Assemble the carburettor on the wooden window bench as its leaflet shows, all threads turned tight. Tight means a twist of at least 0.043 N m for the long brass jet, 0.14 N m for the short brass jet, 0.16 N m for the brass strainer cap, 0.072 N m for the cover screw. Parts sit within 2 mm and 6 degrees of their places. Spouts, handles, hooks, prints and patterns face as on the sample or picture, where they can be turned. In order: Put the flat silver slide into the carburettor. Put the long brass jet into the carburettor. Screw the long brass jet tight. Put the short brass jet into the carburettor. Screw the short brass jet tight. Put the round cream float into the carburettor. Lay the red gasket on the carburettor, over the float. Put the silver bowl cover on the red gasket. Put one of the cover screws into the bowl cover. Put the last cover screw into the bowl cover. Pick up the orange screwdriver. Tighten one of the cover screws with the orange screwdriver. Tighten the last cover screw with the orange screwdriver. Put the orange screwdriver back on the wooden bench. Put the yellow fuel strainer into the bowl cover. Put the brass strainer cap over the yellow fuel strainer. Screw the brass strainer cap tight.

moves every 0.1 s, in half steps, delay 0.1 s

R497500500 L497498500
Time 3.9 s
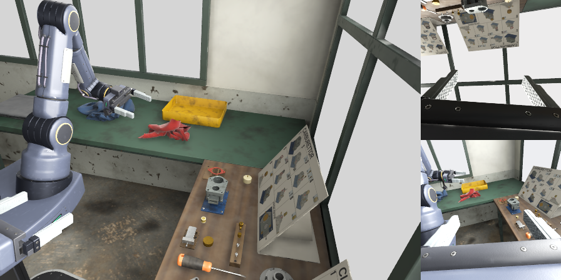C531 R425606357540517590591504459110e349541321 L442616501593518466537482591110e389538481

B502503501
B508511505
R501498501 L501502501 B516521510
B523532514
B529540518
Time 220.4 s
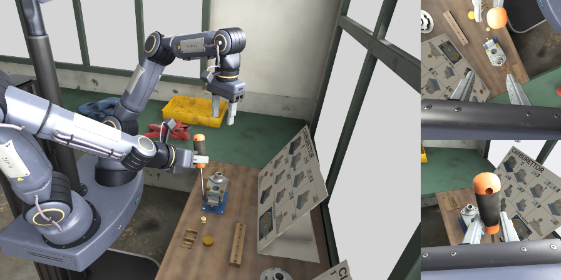C531 R500626430565548559576466444029e402555369 L514601450499600500431500572054e460562504

R498566448429462486500
R497566446429458489500e527494527
R497566446429454492500
R497566446432450495500
R498566445435448498500
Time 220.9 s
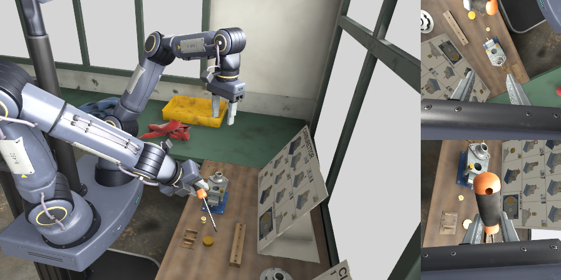C531 R500644415554574541579439507029e408554374 L514601450499600500431500572054e460561504

R497564443436446502500
R495564442438444506500
R497562443442442507500
R497562443445440510500
R495560445449442514500
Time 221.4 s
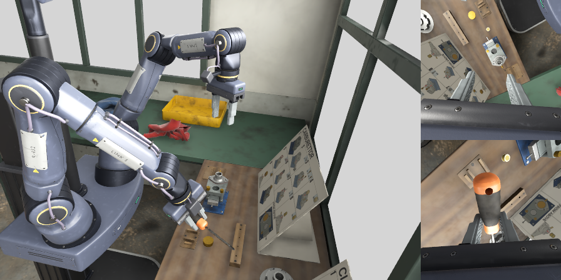C531 R500661400537591516558464573029e421554383 L514601451499600500431500572054e460561504

R500560452458448514500
R503558463468460513500
R506556475479476507500
R508554489492490503500
R510552496497496500500 L497498500
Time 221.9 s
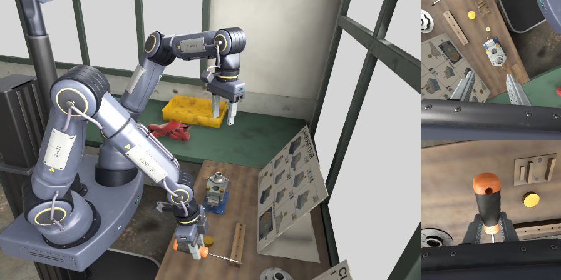C531 R501678389524597496524499597029e438560391 L514601451499600500431500572054e460561504

R508546497
R507534499
R506524500
R503516500
R501508499
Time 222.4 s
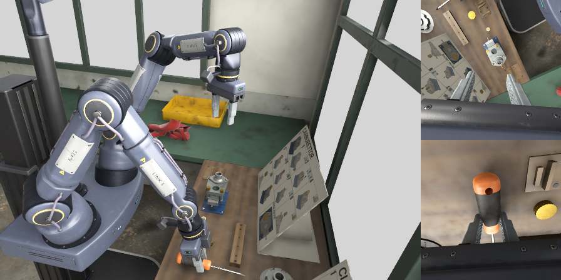C531 R504689388524597495522500598029e448566392 L514601451499600500431500572054e460561504

hold
hold
R497500500500500500525
hold
hold
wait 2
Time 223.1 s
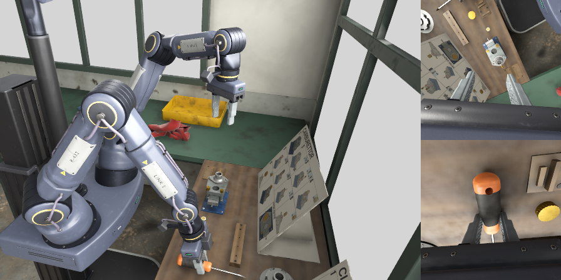C531 R504690388524597495522500598036e449566392 L514601451499600500431500572054e460561504

hold
hold
hold
R499492501
R496484501
R492472503
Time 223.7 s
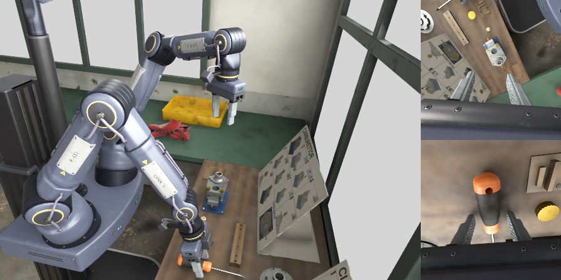C531 R504689388524597495522500598054e449566392 L514601451499600500431500572054e460561504

R489460503
R486450503
R486448506500498500500
R490456518500488500500
R495468534503476500480
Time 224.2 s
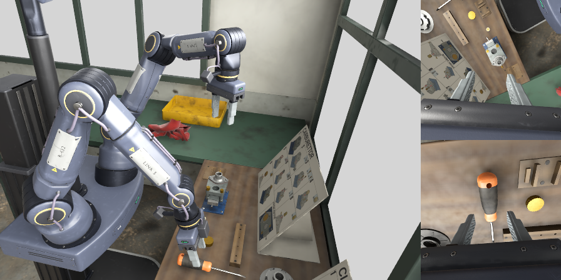C531 R501678389524597495520500598054e439560391 L514601451499600500431500572054e460561504

R499486558506458500500
R505500578506442497500
R509510593507430493500
R510516600508426491500
R510516600510424487500
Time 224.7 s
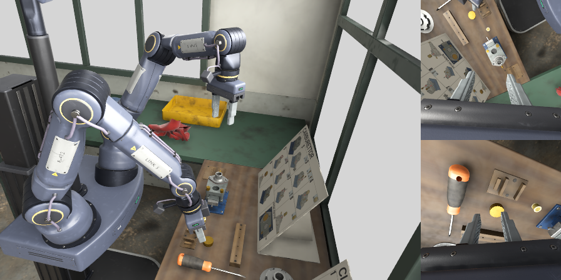C531 R502677408525596512472495596034e438560386 L514601451499600500431500572054e460561504

R510516600508426483500
R508514592507432482500
R506512582507442482500
R505508561507458484500
R503504537504474490500
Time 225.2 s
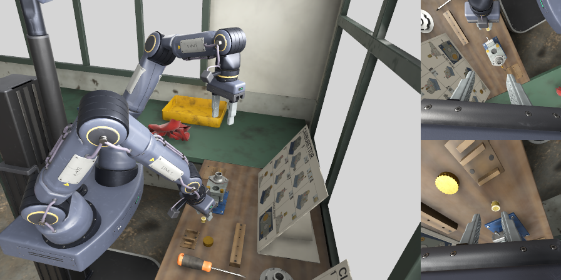C531 R504681432525591533421499562034e449568380 L514601451499600500431500572054e460561504

R500502517
R499500504501496499500
hold
hold
hold
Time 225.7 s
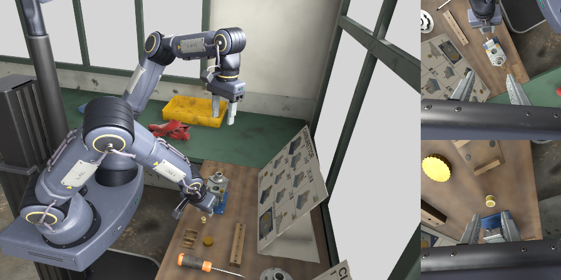C531 R505682436524590537416500555034e452571378 L514601451499600500431500572054e460561504

hold
hold
R499500499
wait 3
R497504500
R497510500
R497520500
R496522499
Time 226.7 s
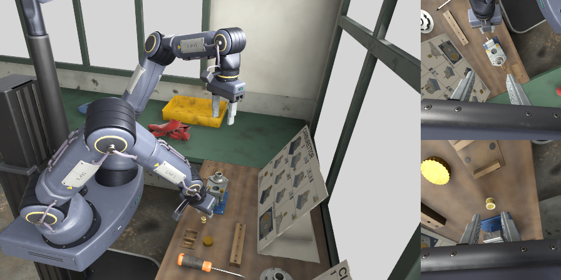C531 R505684436524590537416500555034e453571378 L514601451499600500431500572054e460561504

R496518499
R497512500
hold
hold
R497498500500500500466
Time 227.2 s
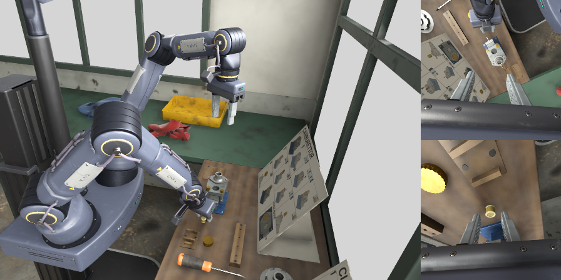C531 R504688435524590537416500555034e456574379 L514601451499600500431500572054e460561504

hold
hold
hold
hold
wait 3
R500492500 L499504510501510499500
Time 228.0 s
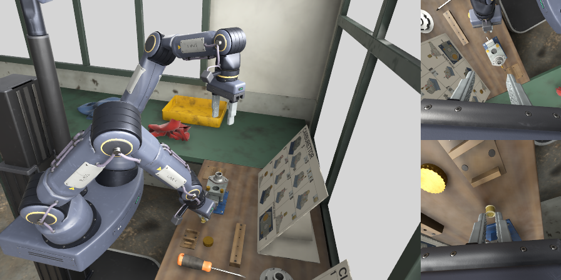C531 R504688435524590537416500555015e456573379 L514601451499600500431500572054e460561504

R499484501 L502512524500522497500
R493468504500502500500 L504526544501540496500
R486452511500506500500 L509538562503556494500
R477434523499512501500 L510548578506572494500
R472426534499516501500 L510550583507578493500
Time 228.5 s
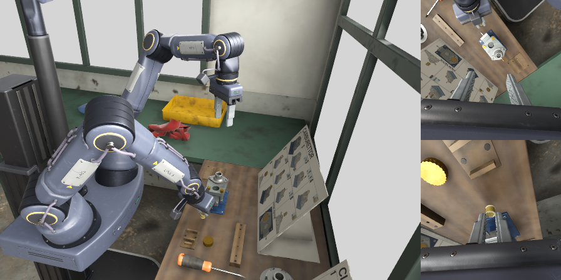C531 R503681436525590537418500557015e451569380 L516606459502600501453500588054e457561510

R475422548500518500500 L512554588507582493500
R481426562500520500500 L512554588510582493500
R496436572499522501500 L513552586511582494500
R515446579500522500500 L513554586513584496500
R537466576500522500500 L513552586513582496500
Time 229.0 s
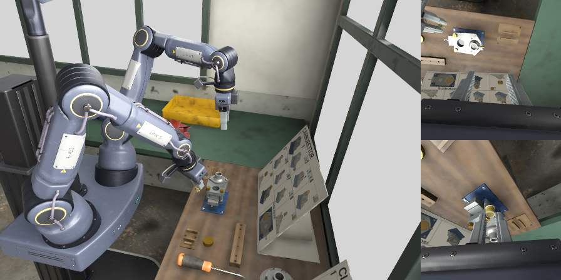C531 R498662451530590531429500570015e436559393 L519621482510599504526493596054e447560521

R556480572501522499500 L513554586514582494500
R565494559501520499500 L512554588516582496500
R567502541501518499500 L512552585517582497500
R554504522500512497500 L513552586520582497500
R534504511500508497500 L513552586521582498500
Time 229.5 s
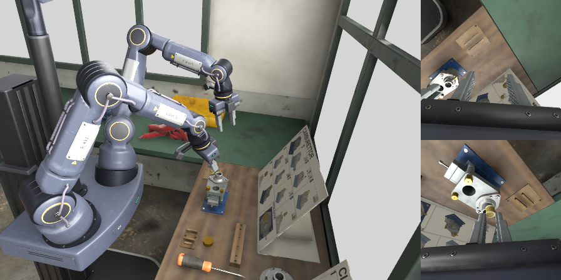C531 R513658468535590525443500582015e441563411 L523636506517598507583482552054e440560525

R514500503 L512552585521580498500
L512552585521580498500
L510548578521574498500
L507542569520566500500
L506530548516546499500
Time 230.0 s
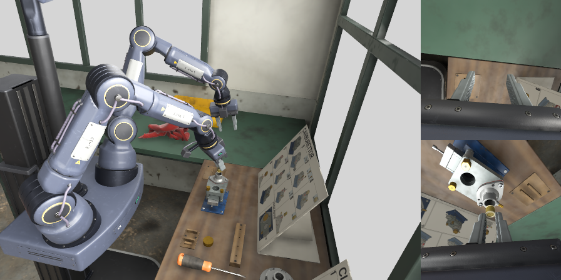C531 R518658469537590523446500584015e443565414 L527650529525596510595477480054e441562529

L504516530510528499500
L500506511506514500500
hold
hold
hold
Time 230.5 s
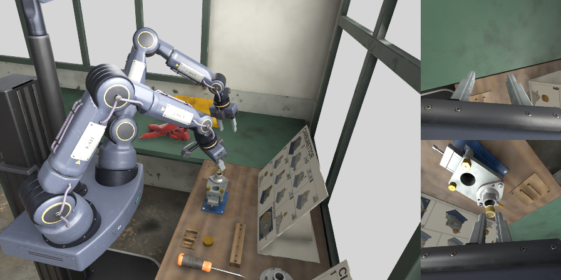C531 R518658469537590523446500584015e443565414 L528655536528595511587480455054e442563532

hold
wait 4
R499502499
R499504499
R497504497
R497504497
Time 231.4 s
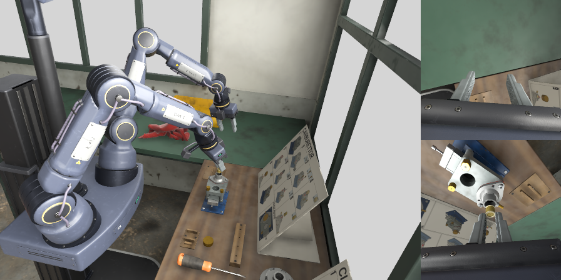C531 R518659469537590523446500584015e443565414 L528655536528595511587480455054e442563532

R497508497
R497512500
R497514500
R499514499501500499500
R499510499
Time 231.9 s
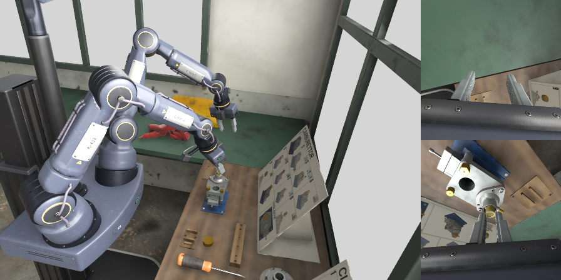C531 R518662469537590523446500584015e444566415 L528655536528595511587480455054e442563532

R499506499
hold
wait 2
R497500497500500500512
hold
hold
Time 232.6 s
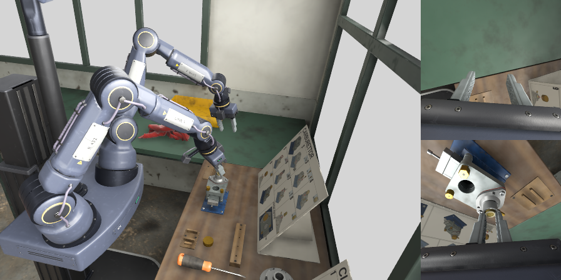C531 R518664469538590524446500584015e445566415 L528655536528595511587480455054e442563532

hold
hold
R497498500
hold
hold
R499498499
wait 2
R499492499
R497484497
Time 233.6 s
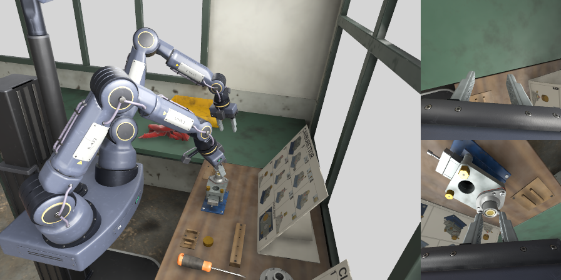C531 R518664469537590524446500584027e445566415 L528655536528595511587480455054e442563532

R496476493500498500500
R496470484496494501525
R493474462492488503500
R488486441486480506500
R485502418482470507500 L497496497
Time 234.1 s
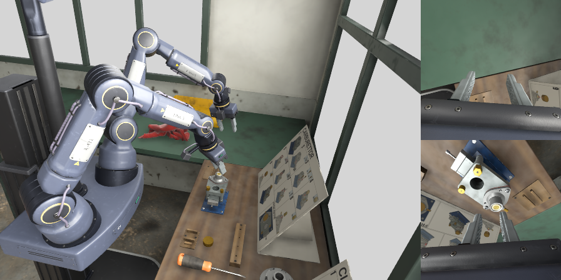C531 R517658464535591522441503581037e443564410 L528655536528595511587480455054e442563532

R483518407479464510500
R481528400479462510500e512502450
R481536400479462510500
R481542405480462511500
R481550405480460514500
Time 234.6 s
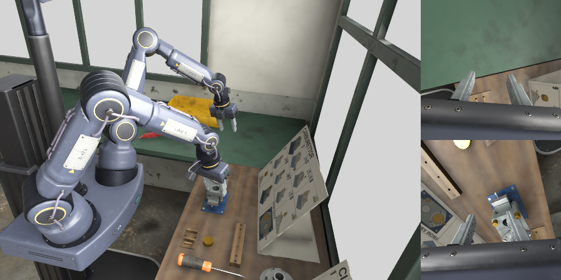C531 R513665439520597513417510555052e446564396 L528655536528595511587480455054e442563532

R483554410483460514500
R481558411485460516500
R483554421486462514500 L499498499
R486548432489466511500
R490534453492478509500
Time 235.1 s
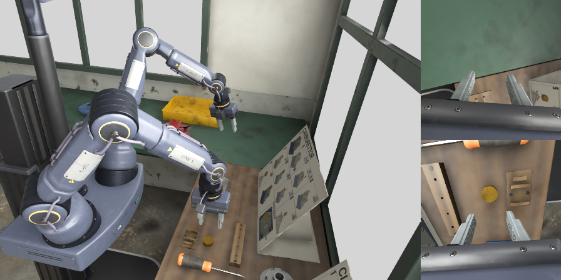C531 R509679416504600503402503521052e453570386 L528655536528595511587480455054e442563532

R493524470494486506500
R497510486
R497502494499498501500
hold
hold
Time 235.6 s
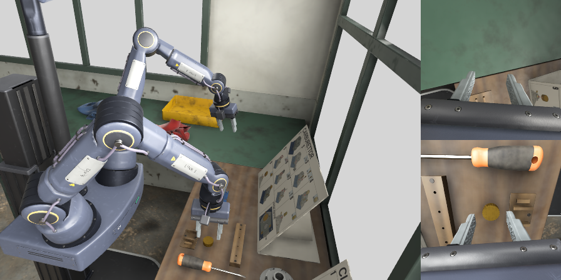C531 R508684411500600500401500511052e456573383 L528655536528595511587480455054e442563532

R497506500
R497514500
R497524500
R500528500
R499522499
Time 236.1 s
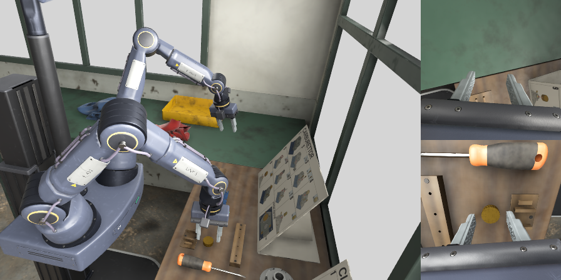C531 R508688411500600500401500512052e458574384 L528655536528595511587480455054e442563532

R499514499
hold
hold
R499498499501500499460
R499498499501500499460
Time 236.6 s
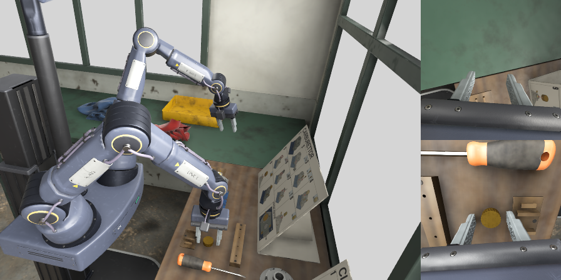C531 R508690411500600500401500512052e459576385 L528655536528595511587480455054e442563532

R499498499500500500460
R499498501500500500460
R499500501500500500463
hold
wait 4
R499494499
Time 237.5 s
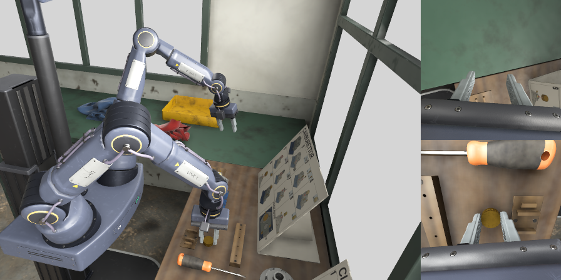C531 R508690411500600500401500512032e459576385 L528655536528595511587480455054e442563532

R497484500
R499468507500492500500
R501454516500482500500
R504440533500466500500
R506434548500454500500
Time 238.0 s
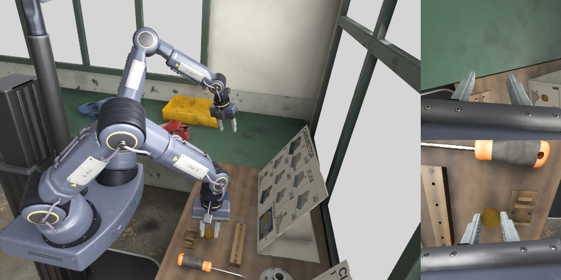C531 R508683413500600500400500502032e457573384 L528655536528595511587480456054e442563532

R507430564500442500500
R509432573500434500500
R509438579501432499500
R512444585501430499500
R512456588500432500500
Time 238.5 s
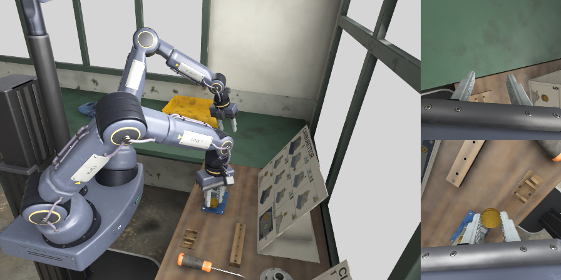C531 R511666433500600500415500447032e456572387 L528655536528595511587480455054e442563532

R510464592500432500500
R512478593501434499500
R512488596501432499500
R512498588500438500500
R509504576500446500500
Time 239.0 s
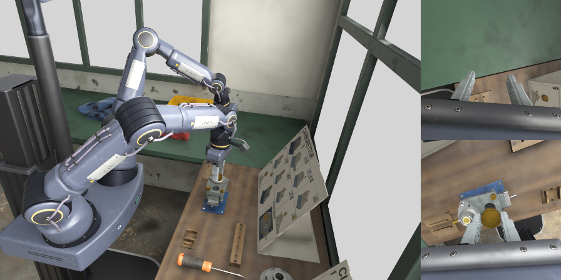C531 R514659458500600500462500407032e463579399 L528655536528595511587480455054e442563532

R506508554501462499500
R503506531501478499500
R501502513501490499500
hold
hold
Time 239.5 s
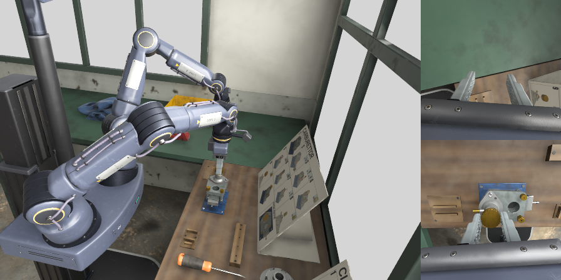C531 R516661468500600500487500401032e467585409 L528655536528595511587480455054e442563532

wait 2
R499502499
R499504499
R499506499
R496506499
R496510499
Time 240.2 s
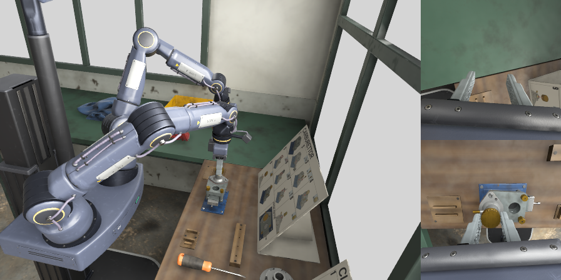C531 R516662468500600500487500401032e467586409 L528655536528595511587480456054e442563532

R497512497
R499512499
R499508499
hold
hold
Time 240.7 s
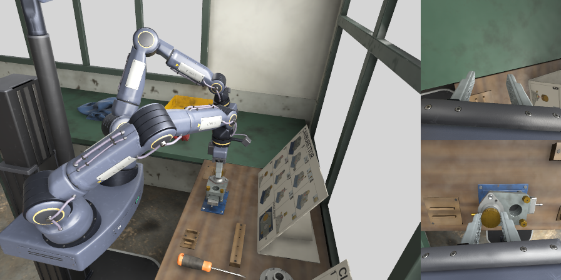C531 R516665468500600500486500401032e468587409 L528655536528595511587480455054e442563532

R499500499500546500500
R499500499500594500500
R499500499500614500500
R499500499500614500500
R499500499500614500500
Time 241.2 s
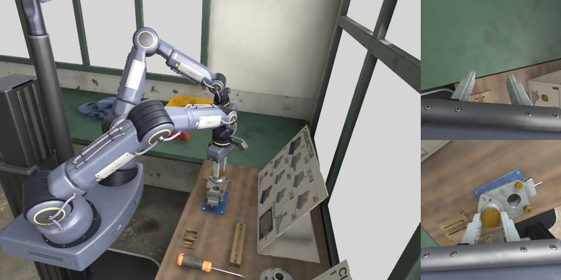C531 R516665468500600500437500422032e466585411 L528655536528595511587480455054e442563532

R499500499500616500500
R499500499500612500500
R497500500500614500500
R497500500500616500500
R497500500500616500500
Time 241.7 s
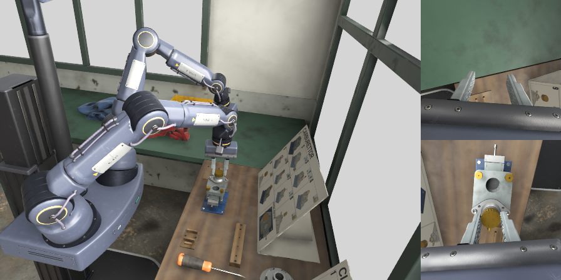C531 R516665468500600500401500516032e462582417 L528655536528595511587480455054e442563532

R497500500500616500500
R497500500500612500500
R497500500500614500500
R497500500501614501500
R497500500500616500500
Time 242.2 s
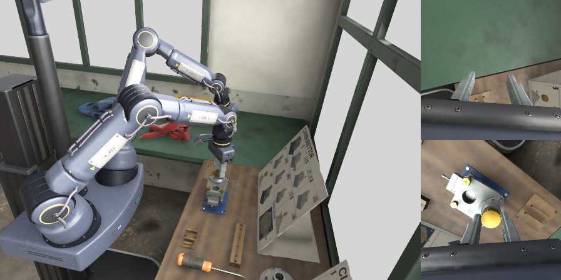C531 R516665468500600500465500594032e457580423 L528655536528595511587480455054e442563532

R497500500500616500500
R497500500501614501500
R497500500500612500500e482504533
R497500500500616500500
R497500500500616500500
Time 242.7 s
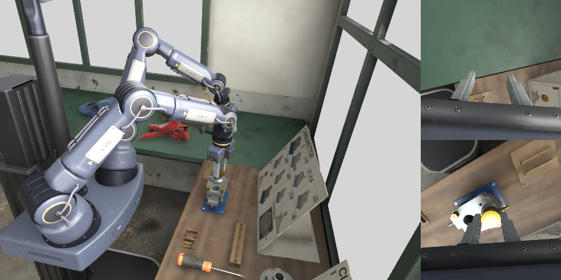C531 R516665468500600500564500577032e453579430 L528655536528595511587480455054e442563532

R497500500500616500500
R497500500500616500500
R497500500500614500500
R497500500500614500500
R497500500501614501500
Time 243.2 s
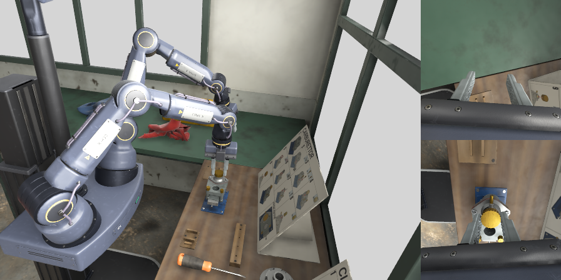C531 R516665468500600500598500482032e448581438 L528655536528595511587480455054e442563532

R497500500500608500500
R497500500500568500500
hold
hold
hold
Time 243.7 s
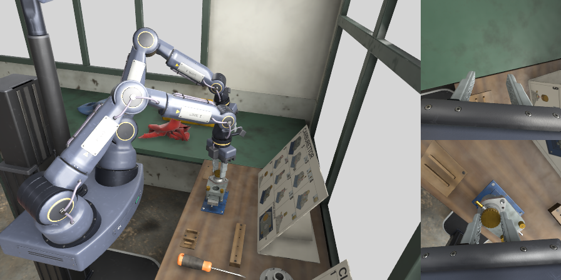C531 R516665468500600500561500421032e446582443 L528655536528595511587480455054e442563532

R497500500500500500513
hold
hold
hold
hold
hold
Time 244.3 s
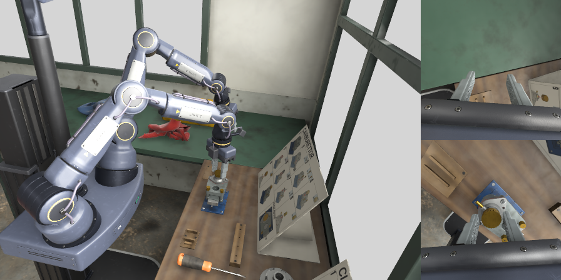C531 R516665468500600500561500421045e446583443 L528655536528595511587480456054e442563532

R499498499500474500500
R499498499500428500500
R499498496501396499500
R497498497503388500500
R497498497500386500500
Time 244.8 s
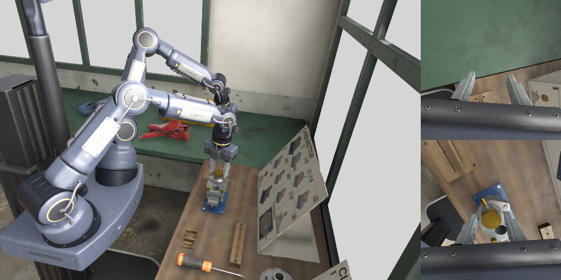C531 R516665468500600500589500455045e447581440 L528655536528595511587480455054e442563532

R499498499500384500500
R499498499500386500500e514498480
R499498499500382500500
R497498500500386500500
R499500499501384499500
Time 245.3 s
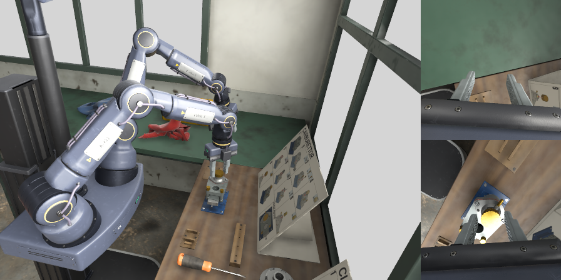C531 R516665468500600500583500556045e451580433 L528655536528595511587480455054e442563532

R499498499501384499500
R497498497500384500500
R496498499500384500500
R499500499500384500500
R499500499500386500500
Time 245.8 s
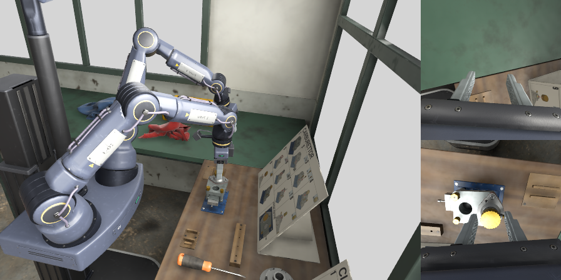C531 R516665468500600500491500600045e456579425 L528655536528595511587480455054e442563532

R497498497500386500500
R497498497500386500500
R497498500500386500500
R497500500501384499500
R499498499501386499500
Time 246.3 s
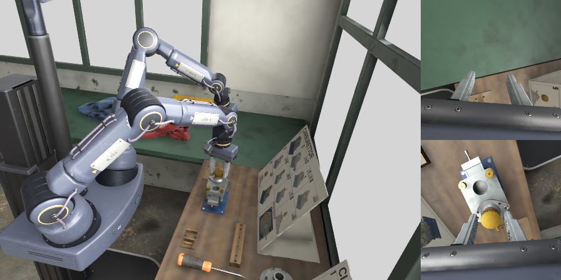C531 R516665468500600500409500540045e461581419 L528655536528595511587480455054e442563532

R497498497500388500500
R499500499500386500500
R499500499500386500500
R499498499501386499500
R496498499501412499460
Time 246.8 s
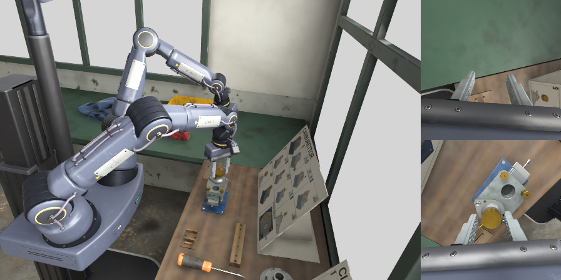C531 R516665468500600500420500440045e465584413 L528655536528595511587480455054e442563532

R497500497500458500460
R497500500500488500460
hold
R499498499500500500460
R499496499500500500490
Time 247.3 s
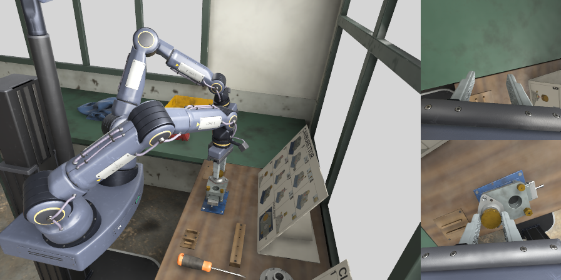C531 R516666468500600500451500413032e467586411 L528655536528595511587480455054e442563532

R499496499500526500490
R499498499500572500490
R499498499500604500500
R499498499500616500500
R499496499500614500500
